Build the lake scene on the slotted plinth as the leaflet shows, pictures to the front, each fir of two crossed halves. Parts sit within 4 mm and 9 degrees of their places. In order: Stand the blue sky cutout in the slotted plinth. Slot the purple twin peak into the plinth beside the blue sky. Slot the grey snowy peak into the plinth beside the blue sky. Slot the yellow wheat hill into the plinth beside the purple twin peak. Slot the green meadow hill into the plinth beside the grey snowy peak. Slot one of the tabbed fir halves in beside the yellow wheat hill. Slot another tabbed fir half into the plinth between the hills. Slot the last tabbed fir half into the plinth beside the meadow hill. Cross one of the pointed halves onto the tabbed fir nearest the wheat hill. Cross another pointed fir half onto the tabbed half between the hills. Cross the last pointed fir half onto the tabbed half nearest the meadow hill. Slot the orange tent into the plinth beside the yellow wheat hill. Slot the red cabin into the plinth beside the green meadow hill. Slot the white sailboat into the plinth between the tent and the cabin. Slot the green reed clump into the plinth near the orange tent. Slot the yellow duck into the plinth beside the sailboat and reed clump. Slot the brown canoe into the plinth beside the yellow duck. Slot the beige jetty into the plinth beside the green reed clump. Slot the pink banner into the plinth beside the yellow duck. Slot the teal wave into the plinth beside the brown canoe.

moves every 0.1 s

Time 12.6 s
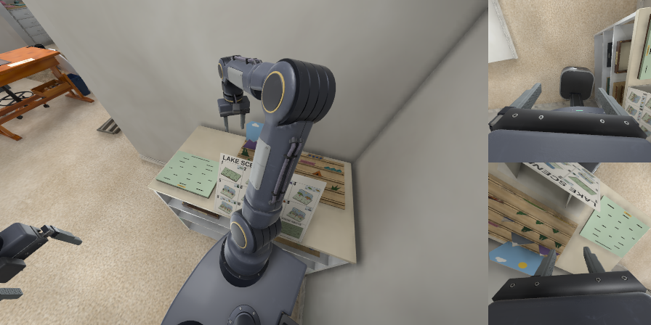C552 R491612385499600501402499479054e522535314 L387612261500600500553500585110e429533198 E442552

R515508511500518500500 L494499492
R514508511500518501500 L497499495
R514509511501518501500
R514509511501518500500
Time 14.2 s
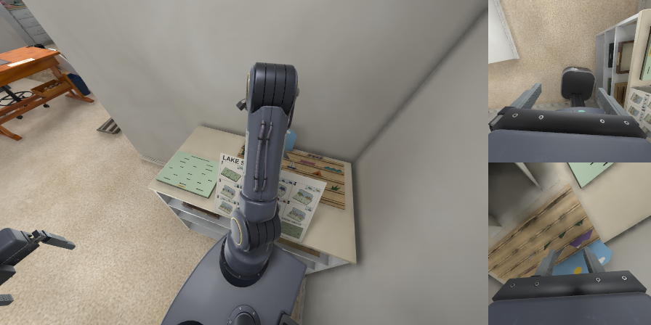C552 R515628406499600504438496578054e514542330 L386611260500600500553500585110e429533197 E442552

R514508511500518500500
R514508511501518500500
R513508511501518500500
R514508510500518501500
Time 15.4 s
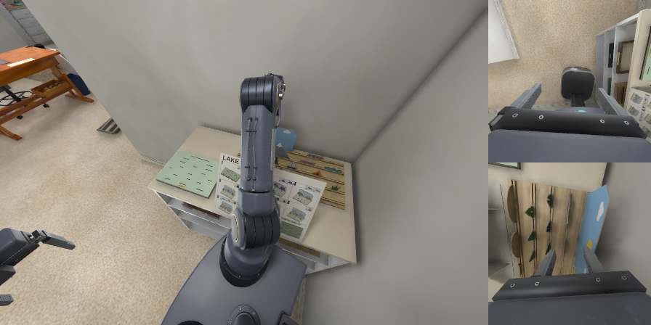C552 R532640421501600504515495599054e511556347 L386611259500600500553500585110e429533197 E442552

R510505507500513500500
R508504506500511500500
R506503504501508500500
R505502502501505500500
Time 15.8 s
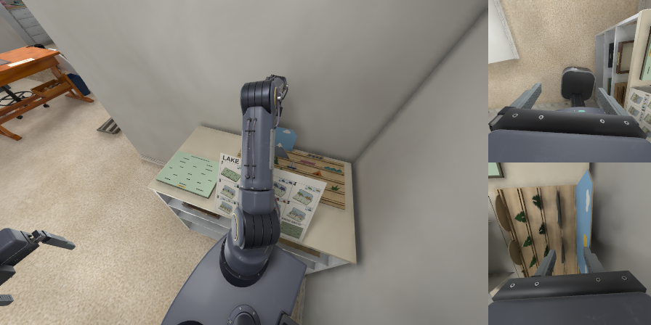C552 R536642424502600504532495595054e511560351 L386611259500600500553500585110e429533197 E442552

R504501502500503500500
hold
hold
hold
hold
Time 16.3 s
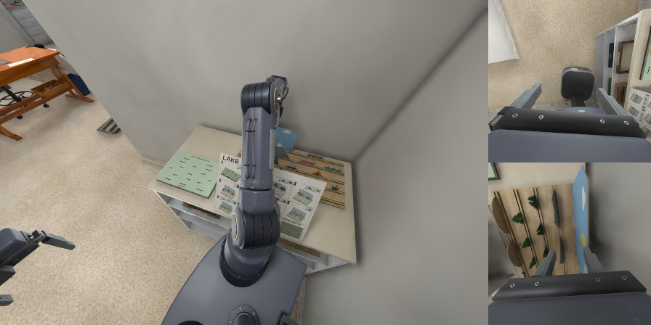C552 R536643425502600504534495594054e511561352 L386611259500600500553500585110e429533197 E442552

hold
R500498498 L501500498
R500498497 L501499497
hold
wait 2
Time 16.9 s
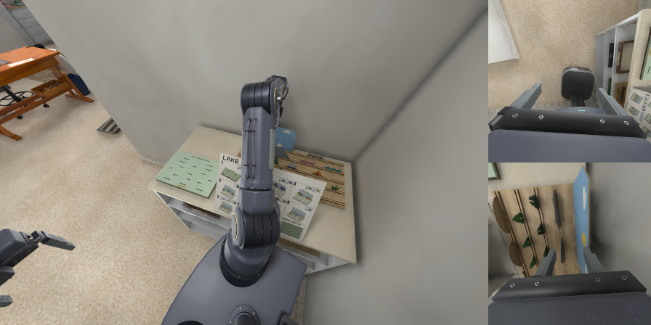C552 R536643425502600504534495594054e511560351 L386611259500600500553500585110e429533197 E442552

R502502504
R503506509
R503513512
R503518513501500500500
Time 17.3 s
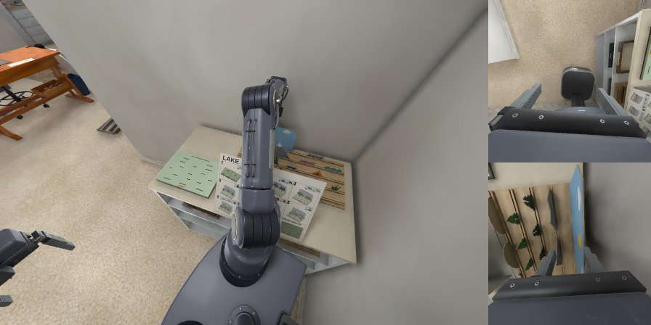C552 R537646428502600504534496594054e512565355 L386611259500600500553500585110e429533197 E442552

R502520509
R501517503
R501512500 L500500498
R501508499
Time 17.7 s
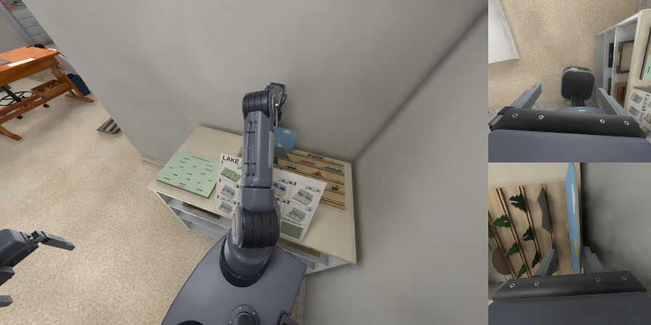C552 R538654431502600505534495594054e512570358 L386611259500600500553500585110e429533196 E442552

hold
R500500499
R500499499500500500460
R500499499500500500460
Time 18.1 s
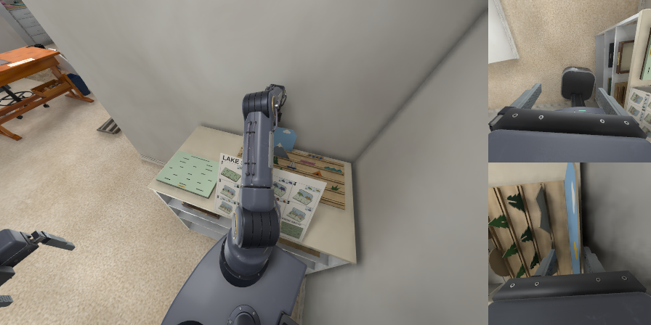C552 R538655431502600505534495594054e512571359 L386611259500600500553500585110e429533197 E442552

R500498498501500500460
R500498498
R500498498500500500462
hold
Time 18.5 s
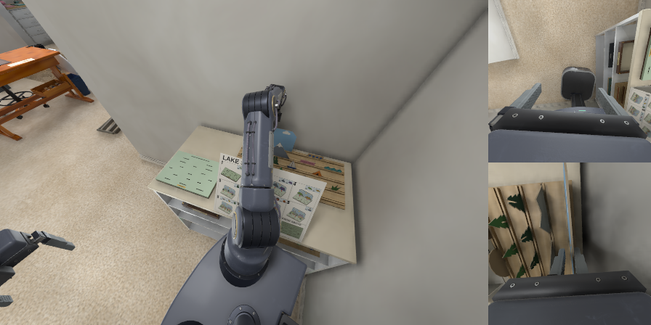C552 R538655431502600505534495594014e512570358 L386611259500600500553500585110e429533197 E442552

hold
R501499499
hold
hold
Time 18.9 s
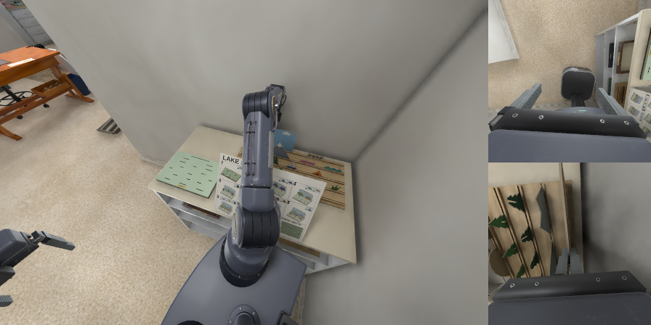C552 R538655431502600505534495594003e512571358 L386611259500600500553500585110e429533197 E442552

R500498499
R500492498
R499484498
R495476499
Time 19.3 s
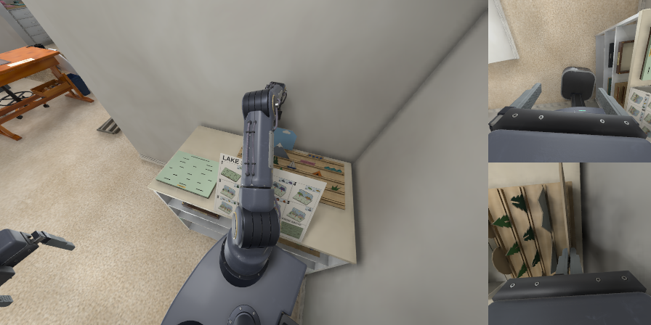C552 R537651431502600505534495594003e512569357 L386611259500600500553500585110e429533196 E442552

R488471500
R477466502
R467465502
R459466501
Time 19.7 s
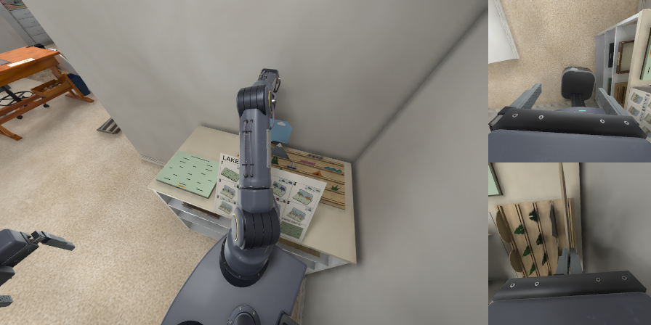C552 R526637432502600505534495594003e508565355 L386611259500600500553500585110e429533196 E442552

R456469498499500501500
R453474495
R450479492
R448486487499500500500
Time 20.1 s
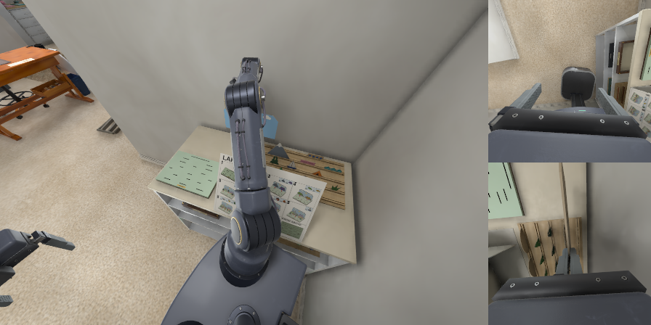C552 R505627430501600504534496594003e501560351 L386611259500600500553500585110e429533196 E442552

R449492484
R449498482499500501500
R448502480499500501500
R449506479499500501500
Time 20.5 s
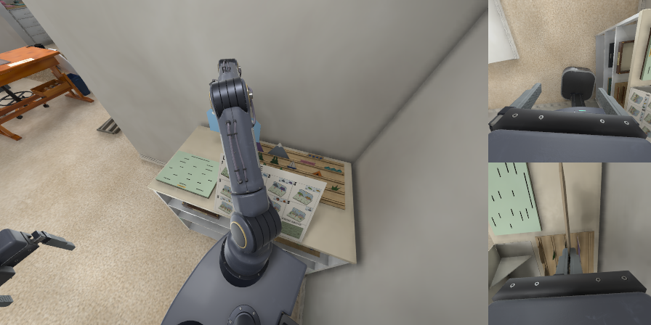C552 R483627423501600502534498594003e492556345 L386611259500600500553500585110e429533197 E442552

R451508479
R451511478499499500500
R451513478499500500500
R451515478499500501500
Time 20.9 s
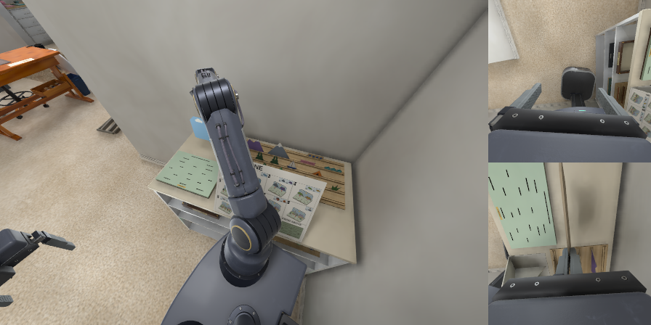C552 R461633414501600501534499594003e484555341 L386611259500600500553500585110e429533197 E442552

R454516480
R455516481
R460515483
R466515485
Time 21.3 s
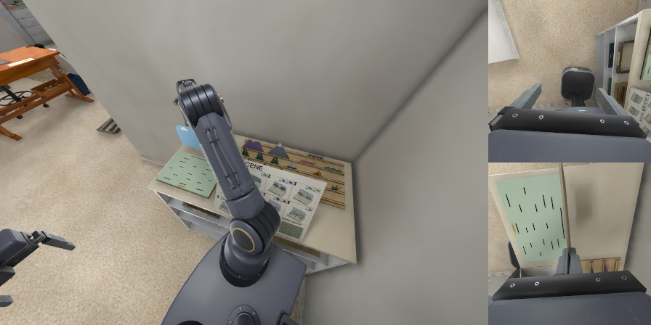C552 R443640407500600501534499594003e475557339 L386611259500600500553500585110e429533197 E442552

R473514488
R481514492
R489513495
R496511498
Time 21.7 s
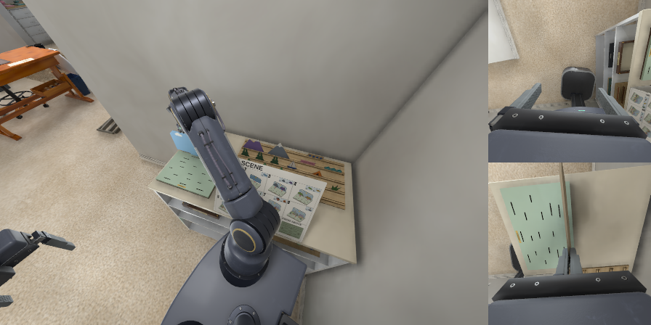C552 R436647404500600500534500594003e470560338 L386611259500600500553500585110e429533196 E442552

R500508499
R501504499
hold
hold
hold
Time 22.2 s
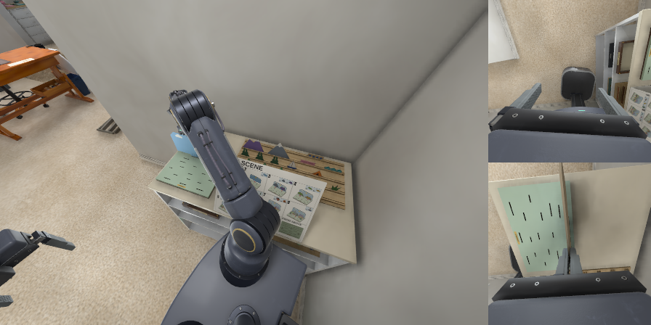C552 R435649404500600501534500594003e469561339 L386611259500600500553500585110e429533196 E442552

R501501499
R501504499
R501506499
R501506499
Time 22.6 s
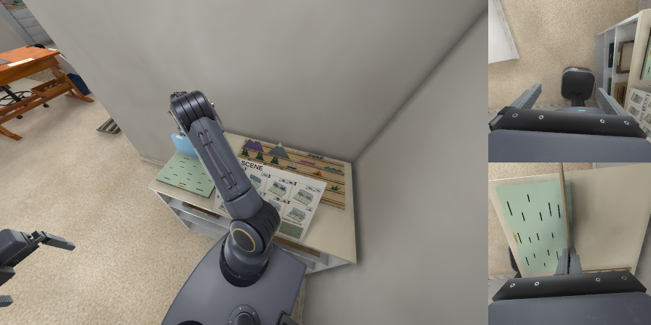C552 R436651404500600501534500594003e469562339 L386611259500600500553500585110e429533196 E442552

hold
hold
hold
R500502499
R500504499
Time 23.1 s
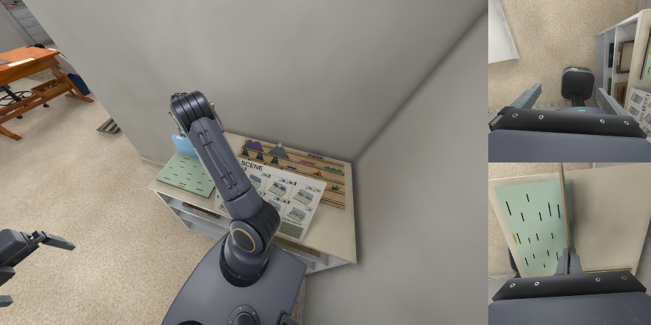C552 R436652404500600501534500594003e468562339 L386611259500600500553500585110e429533197 E442552

R501504499
R501501499500500500511
hold
hold
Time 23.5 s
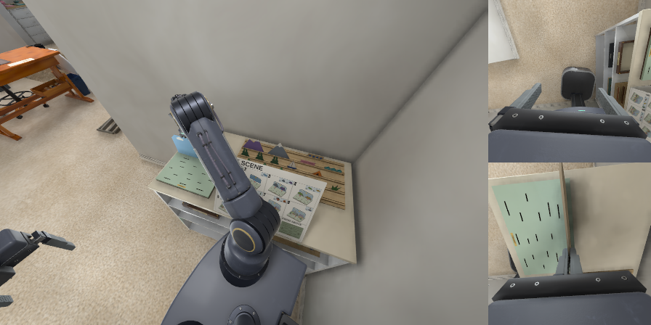C552 R436654404500600500534500594003e468563340 L386611259500600500553500585110e429533196 E442552

hold
hold
hold
R501498499
